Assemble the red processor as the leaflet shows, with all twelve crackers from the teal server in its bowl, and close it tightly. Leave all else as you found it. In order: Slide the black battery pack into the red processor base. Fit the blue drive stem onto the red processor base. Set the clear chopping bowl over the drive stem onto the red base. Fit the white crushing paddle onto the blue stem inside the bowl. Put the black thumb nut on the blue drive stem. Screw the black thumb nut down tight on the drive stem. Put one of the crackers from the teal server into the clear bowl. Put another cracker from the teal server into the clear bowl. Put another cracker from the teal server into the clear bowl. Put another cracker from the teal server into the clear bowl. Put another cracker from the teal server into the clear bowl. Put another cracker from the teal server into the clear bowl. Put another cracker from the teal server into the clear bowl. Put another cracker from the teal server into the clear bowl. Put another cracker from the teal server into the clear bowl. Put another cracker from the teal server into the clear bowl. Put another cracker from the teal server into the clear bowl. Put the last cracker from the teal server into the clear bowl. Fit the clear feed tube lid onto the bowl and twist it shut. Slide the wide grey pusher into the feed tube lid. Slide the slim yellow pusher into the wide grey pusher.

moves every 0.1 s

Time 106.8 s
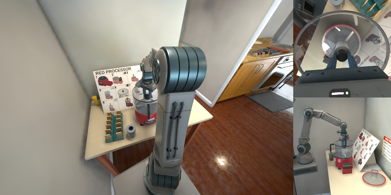C540 R501615384500600503422499563032e514523302

R500500500500557503500
R499500501500558503500
R499500501500558502500
R499500501500558502500
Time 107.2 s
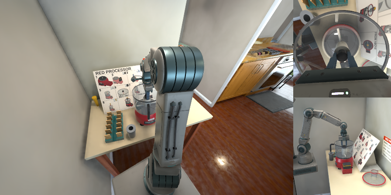C540 R501615384500600502492498600032e513523303

R499500501500559502500
R499500502500557503500
R501500501501479499500
R501500500
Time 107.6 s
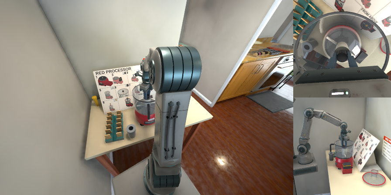C540 R500615384499600501543499590032e513523303

hold
R501500500501492499500
hold
R501500500501507500490
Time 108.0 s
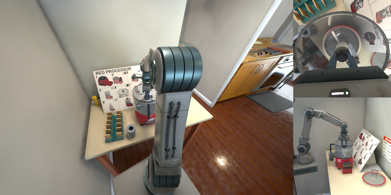C540 R500615384500600501513499599032e513523303

R501500500501518500500
R501500500501527500500
R501500500501530500500
R501500500501528500500
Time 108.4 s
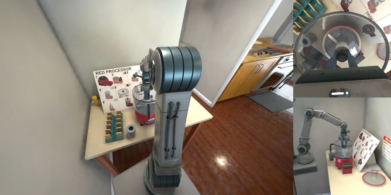C540 R500615384501600501543499590032e513523302

R501500500501524500500
R501500500501521500500
R500500500500519500500
R500500501500518501500
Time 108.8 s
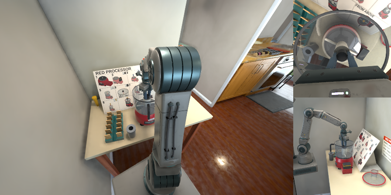C540 R501615384501600501567498575032e512523302

R500500501500516501500
R500500501500511500500
R501500501500506500500
hold
